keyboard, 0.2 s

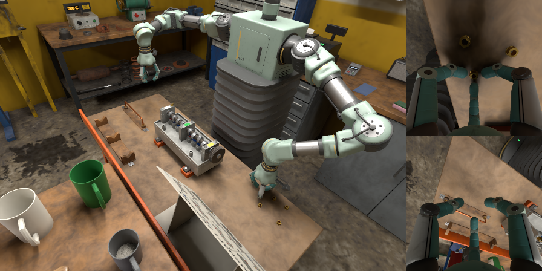R -276 580 1143, 0 100 0, 62 0 -78, 44, tips 0 -31 146, 26 15 147, -26 15 146. L 282 774 561, 1 100 1, -36 1 -93, 28, tips 0 22 132, 19 -11 133, -19 -11 133. Base. Camera 780, 3 65 76, 100 -5 0

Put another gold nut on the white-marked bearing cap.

L> f4
